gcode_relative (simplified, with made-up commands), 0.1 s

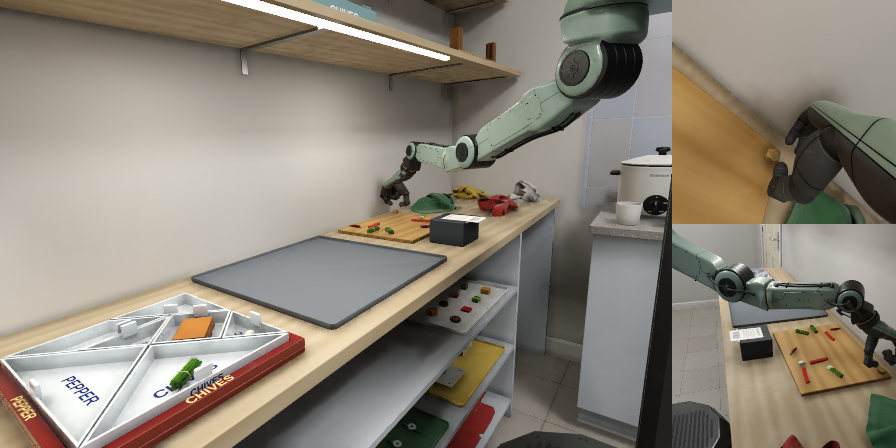R 804 -429 42, -1 -24 -97, 100 -9 2, 20, tips 22 29 129, 23 84 130, 8 52 89, -13 48 79. Base. Camera -52 997 333, 63 -75 -21, -77 -63 -4

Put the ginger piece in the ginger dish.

G91 G1 X-0.4 Y-0.1 Z-0.9 A0.0 B0.0 C0.0 S20.9
